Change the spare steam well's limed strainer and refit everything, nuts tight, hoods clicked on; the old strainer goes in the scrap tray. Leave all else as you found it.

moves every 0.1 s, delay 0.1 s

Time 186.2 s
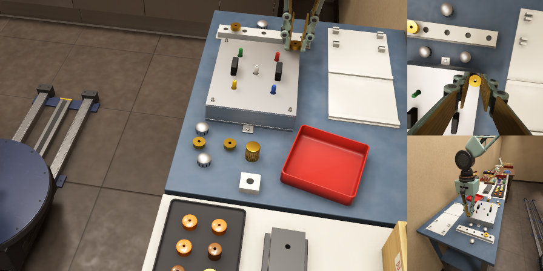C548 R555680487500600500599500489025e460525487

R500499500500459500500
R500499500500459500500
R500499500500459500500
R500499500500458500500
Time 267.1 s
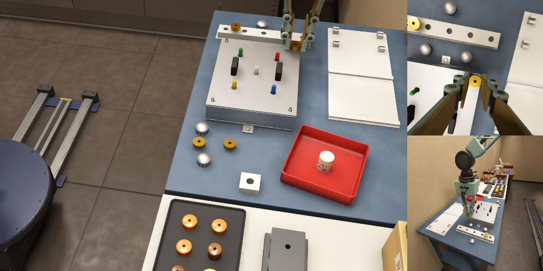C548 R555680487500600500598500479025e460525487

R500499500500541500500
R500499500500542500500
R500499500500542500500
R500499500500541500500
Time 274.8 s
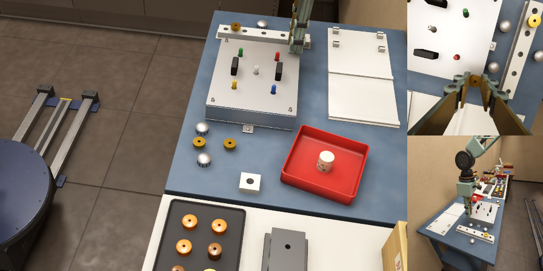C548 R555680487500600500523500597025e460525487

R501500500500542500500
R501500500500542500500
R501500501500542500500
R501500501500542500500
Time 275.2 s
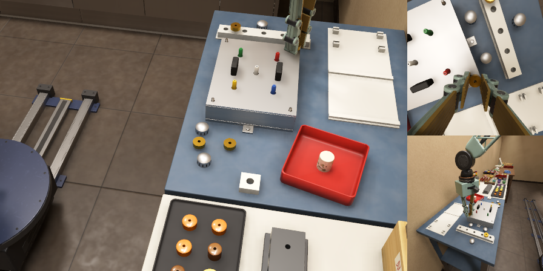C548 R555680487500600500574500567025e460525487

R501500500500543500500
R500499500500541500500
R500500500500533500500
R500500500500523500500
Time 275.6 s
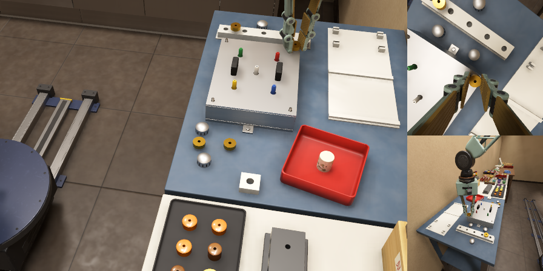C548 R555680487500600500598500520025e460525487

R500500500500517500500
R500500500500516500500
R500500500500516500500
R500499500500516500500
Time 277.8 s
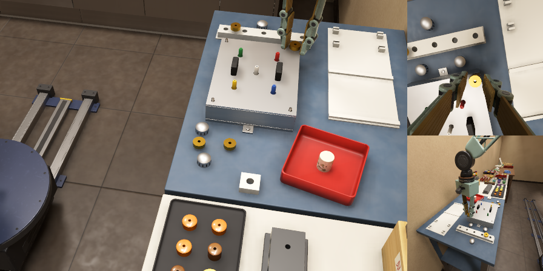C548 R555681487500600500586500450038e460526487

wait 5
R500501500
hold
hold
hold
R500495500
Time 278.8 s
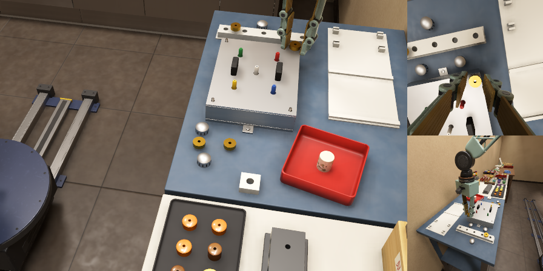C548 R555681487500600500587500450038e460526487

R500490500500499500500
R498482498500494500500
R496479495500486500500
R489479487500475500500
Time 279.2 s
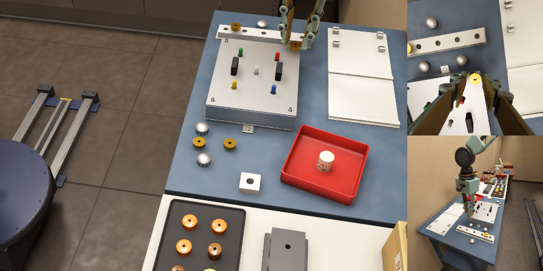C548 R554676487500600500589500455038e459523487

R481483478500466500500
R476490472500462500500
R476493471500462501500
R476497472500463501500
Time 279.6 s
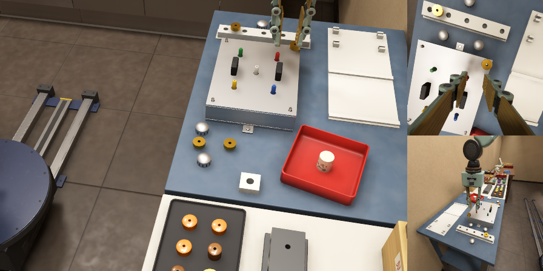C548 R546670477502600500600498502038e454513482

R476499471499463502500
R475499471499462501500
R476500472499462501500
R476500471499463501500
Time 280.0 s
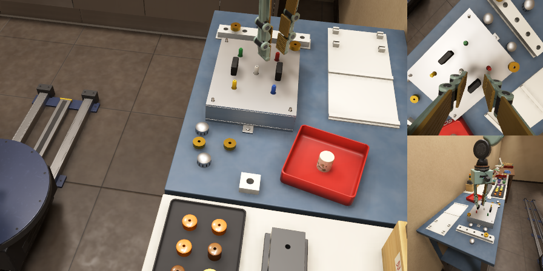C548 R536669466502600500584499554038e449506474

R476500471499463502500
R475501471499463502500
R476501472500462501500
R476500472500462501500
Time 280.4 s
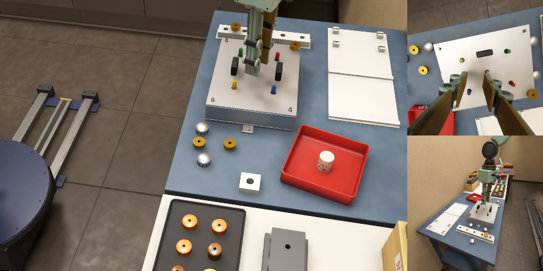C548 R526670454501600500543499590038e445500467

R475502471499462501500
R475503471499462501500
R475503471499463501500
R477504471499463501500
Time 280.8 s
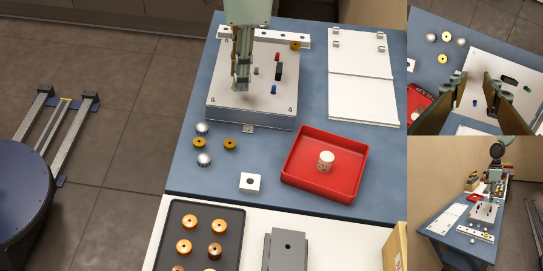C548 R515670442501600501490499599038e440496459

R476506472499462501500
R476507472499462501500
R476510473499463501500
R477512473499463501500
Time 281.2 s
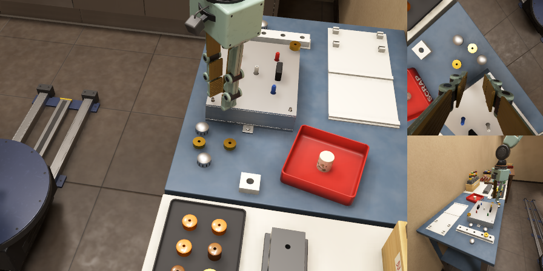C548 R506673430501600500439500579038e437494451

R478516474499462501500
R481521477499462500500
R485524482499465500500
R491522490499475500500
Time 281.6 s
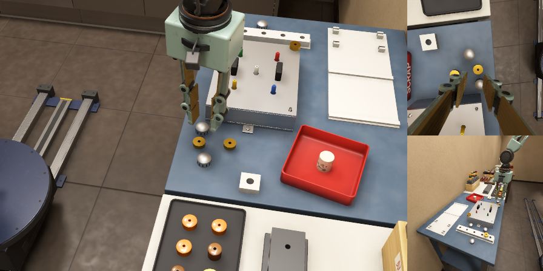C548 R497681420501600501407501536038e435496442

R496515496499485501500
R499508499
hold
R500499500
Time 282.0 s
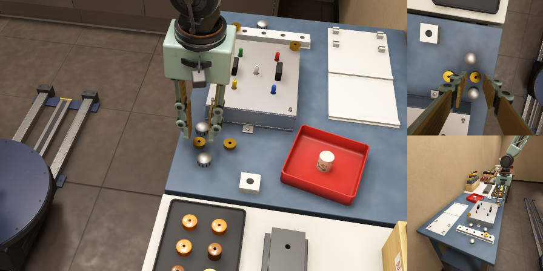C548 R495686418500600500401500517038e438500439

hold
R500502500
R499507500
R499512501
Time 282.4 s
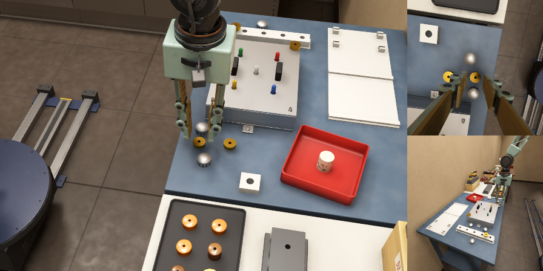C548 R495686418500600500402500518038e438501439

R500516501
R500515500
R500512500
R500507500
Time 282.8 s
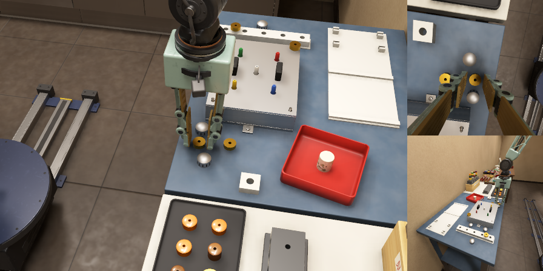C548 R495693418500600500402500518038e440505439

hold
hold
hold
R500500500500500500462
hold
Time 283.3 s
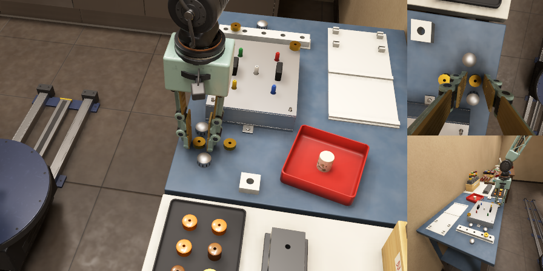C548 R495694418500600500402500518038e441506438

hold
hold
hold
hold
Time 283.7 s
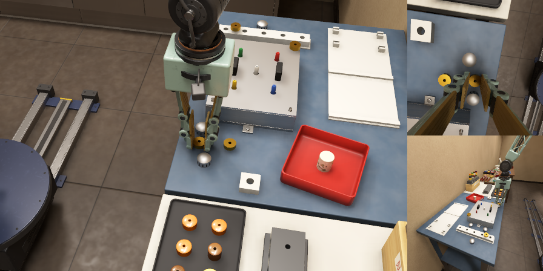C548 R495694418500600500402500518025e441506438

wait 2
R500496500
R500492500
R500485500500498500500
R500479501500493500500
R501471505500480500500
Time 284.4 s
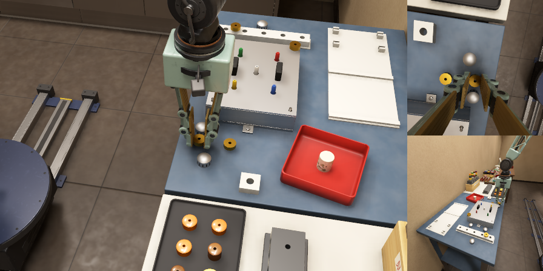C548 R495689418500600500401500516025e439502439

R503467509500468501500
R505467516500461501500
R508473523500460501500
R510481530500460501500
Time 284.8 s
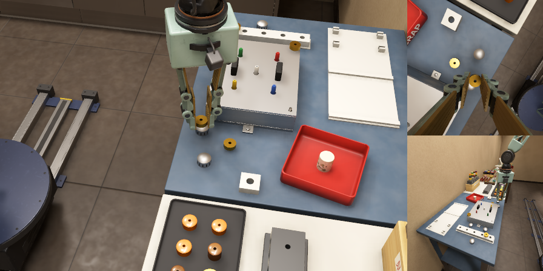C548 R496678422501600499403500476025e435494443

R512489533500460501500
R511498532501462501500
R510505529501465500500
R507510519501475499500
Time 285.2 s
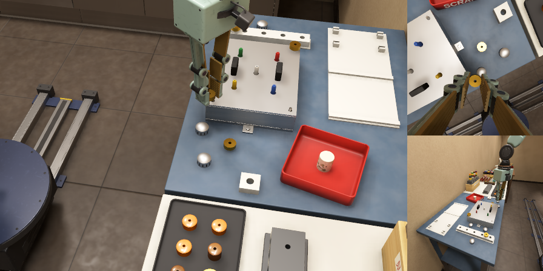C548 R501672435499600499432499427025e435491453

R503511510501486499500
R501507502501494499500
hold
R500500499501500500500
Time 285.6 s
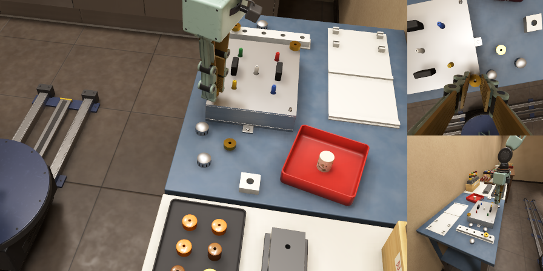C548 R503676440500600499452499412025e438494456

R500500500
hold
hold
R500502500
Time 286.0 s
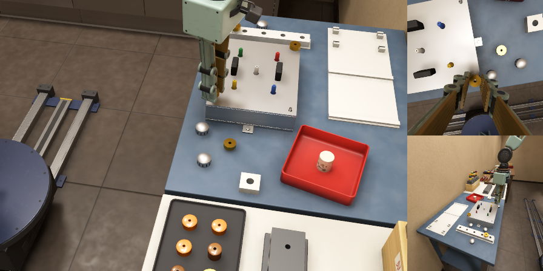C548 R503676440500600500452500412025e438494455

R500504500
R500505500
R500506500
R500505500
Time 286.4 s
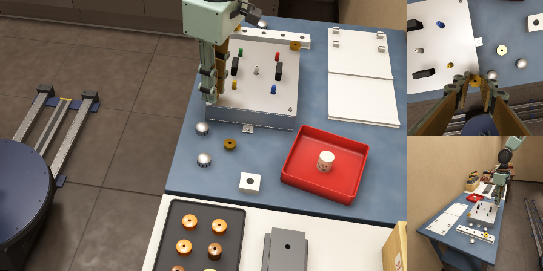C548 R503678440500600500452500412025e439495455

R500504500
hold
hold
R500500500500517500500
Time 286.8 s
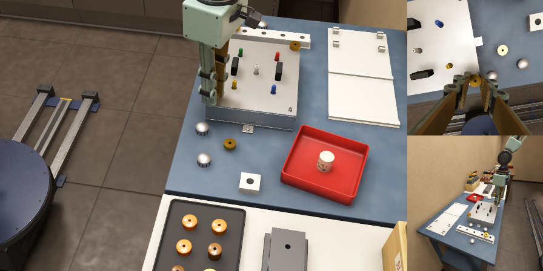C548 R503679440500600500452500412025e439496455

R500500500500534500500
R500500500500542500500
R500500500500542500500
R500500500500542500500
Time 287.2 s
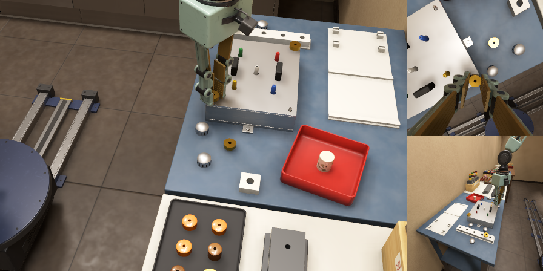C548 R503679440500600500422500437025e439496455

R500500500500542499500
R500500500500541500500
R500500500500541500500
R500500500500542500500
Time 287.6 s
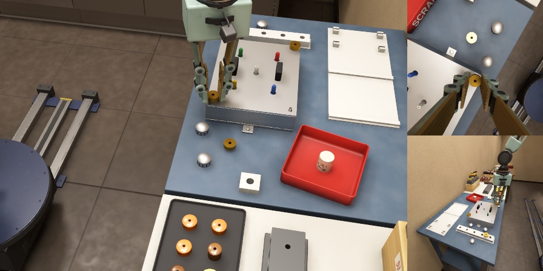C548 R503679440500600500400500493025e439496455

R500500500500542500500
R500500500500542500500
R500500500500542500500
R500500500500542500500
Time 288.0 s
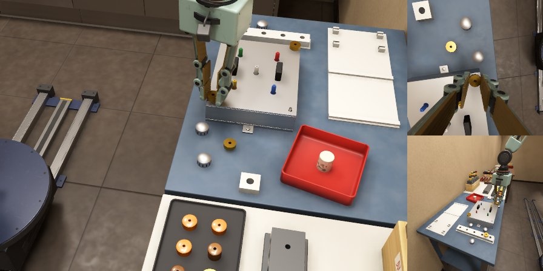C548 R503679440500600500414500551025e439496455

R500500500500542499500
R500500500500542500500
R500500500500542500500
R500500500500541500500
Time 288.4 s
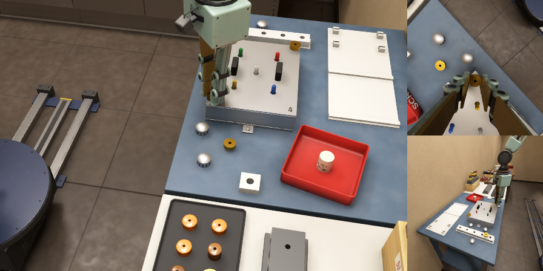C548 R503679440500600500460500591025e439496455

R500500500500542500500
R500500500500542500500
R500500500500541499500
R500500500500542500500
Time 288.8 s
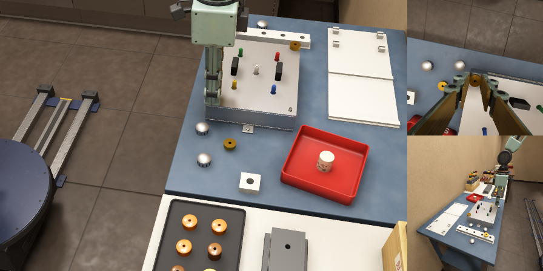C548 R503679440500600500527500596025e439496455

R500500500500542500500
R500500500500542500500
R500500500500542500500
R500500500500542500500
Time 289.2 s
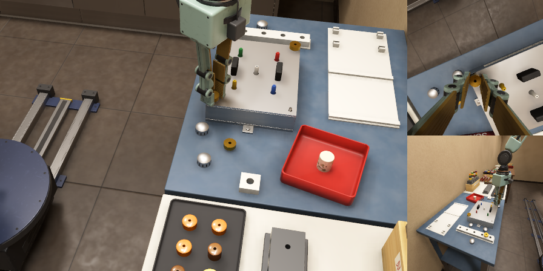C548 R503679440500600500572500569025e439496455

R500500500500542500500
R500500500500541500500
R500500500500542499500
R500500500500542500500
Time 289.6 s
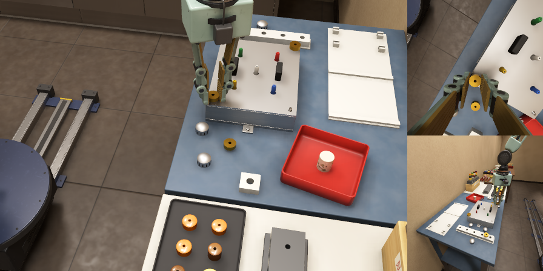C548 R503679440500600500599500515025e439496455

R500500500500542500500
R500500500500542499500
R500500500500542499500
R500500500500542499500
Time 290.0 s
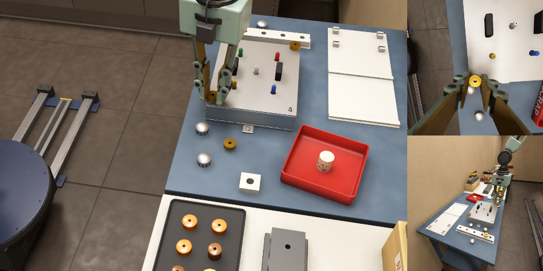C548 R503679440500600500586500449025e439496455

R500500500500542499500
R500500500500541499500
R500500500500541499500
R500500500500542499500
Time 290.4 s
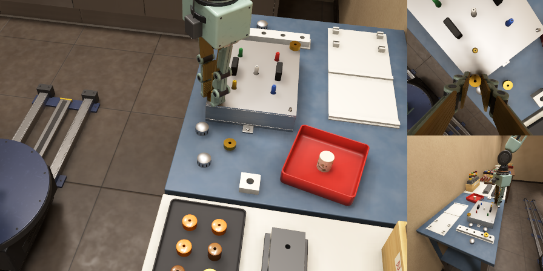C548 R503680440500600500548500412025e439496455

R500500500500536499500
R500500500500520499500
hold
hold
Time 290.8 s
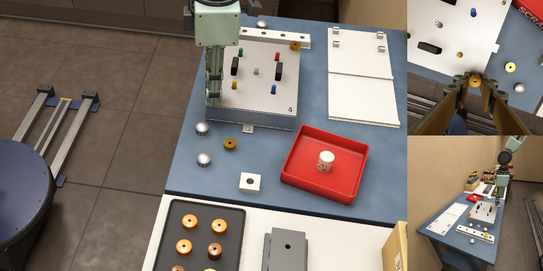C548 R503680440500600500502500400025e439496455

R500500500500500500510
hold
hold
hold
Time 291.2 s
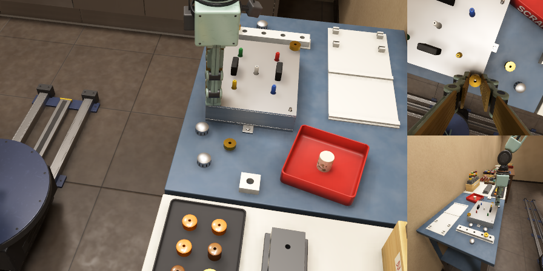C548 R503680440500600500501500400026e439496455

R500500500500499500500
R500500500500487500500
R500500500500470500500
R500500500500460500500
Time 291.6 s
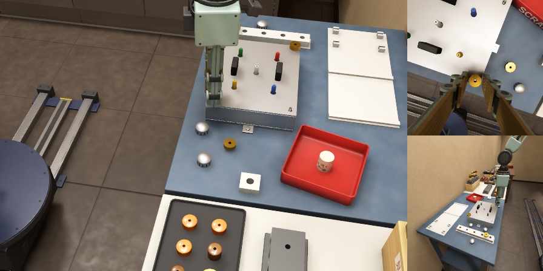C548 R502680440500600500508500400035e439496455

R500500500500458500500
R500500500500458500500
R500500500500458500500
R500500500500459500500
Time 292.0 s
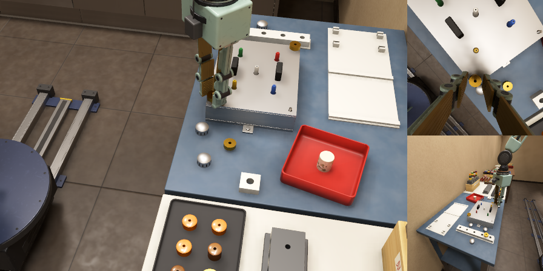C548 R502680440500600500563500422035e439496455

R500500500500458500500
R500500500500458500500
R500500500500458500500
R500500500500458500500
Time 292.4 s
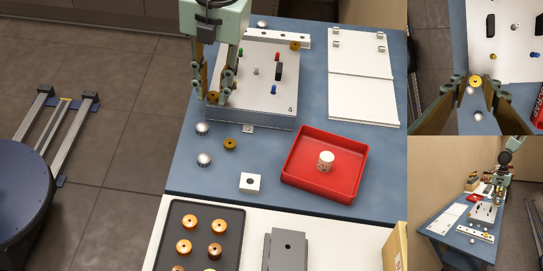C548 R502680440500600500596500472035e439496455

R500500500500458500500
R500500500500459500500
R500500500500459500500
R500500500500458500500
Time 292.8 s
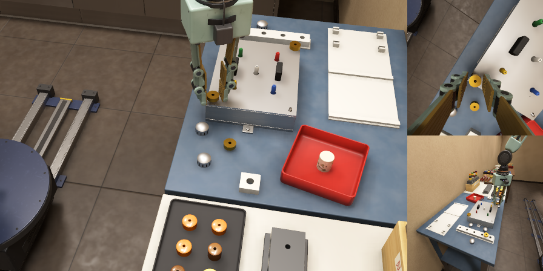C548 R502680440500600500595500532035e439496455

R500500500500458500500
R500500500499458500500
R500500500499459500500
R500500500500458500500
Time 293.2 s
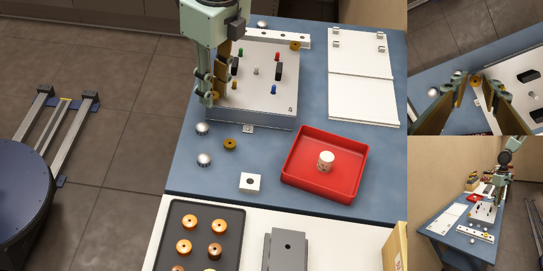C548 R502680440500600500559500581035e439496455

R500500500500458500500
R500500500500458500500
R500500500500459500500
R500500499500459500500
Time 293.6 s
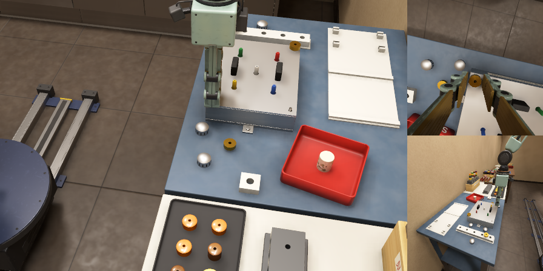C548 R502680440500600500502500600035e439496455

R500500500500458500500
R500500500500458500500
R500501500500458500500
R500500500500458500500
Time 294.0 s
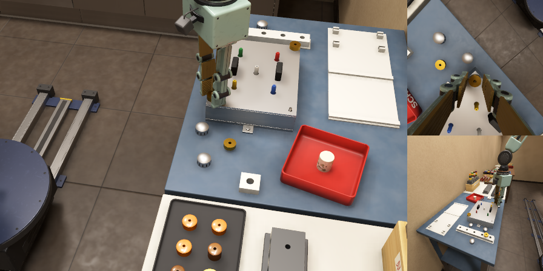C548 R502680440500600500444500583035e439496455

R500500500500458500500
R501500500500458500500
R500500500500458500500
R500500500500461500479
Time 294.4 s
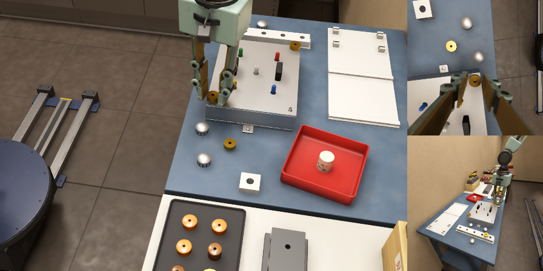C548 R503680440500600500407500536035e440496455

R500500500500475500500
R500500500
hold
R500500500500504500500
